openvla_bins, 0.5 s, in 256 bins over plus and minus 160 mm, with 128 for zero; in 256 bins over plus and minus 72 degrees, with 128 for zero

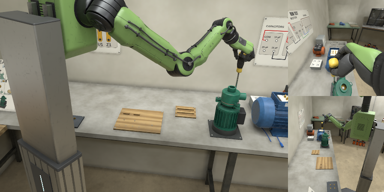R 471 -184 1212, 18 54 83, 93 18 -32, 23, tips 13 26 124, 23 65 125, 6 64 124, -10 43 56. Base. Camera 767, 2 -89 -46

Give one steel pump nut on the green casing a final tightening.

128 128 129 129 128 128 67 126 114 131 129 136 130 128 134 130 128 128 128 128 128 128
